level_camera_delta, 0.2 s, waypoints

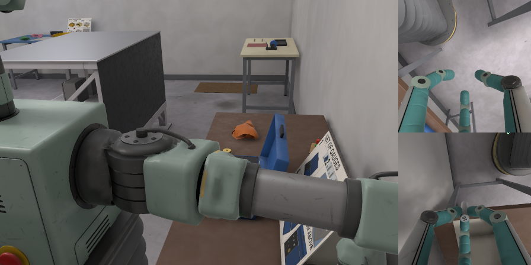R 310 629 541, 0 100 0, -69 0 72, 11, tips 0 -14 146, 12 7 146, -12 7 146. L -462 574 849, 0 100 0, -100 0 10, 42, tips 0 29 147, 25 -14 147, -25 -14 146. Base. Camera 735, -2 40 92, 100 4 0

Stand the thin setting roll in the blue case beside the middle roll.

R441491510500486501489t500507497i490495495m510495495 L500500500t500500500i500500500m501500500 B500500500
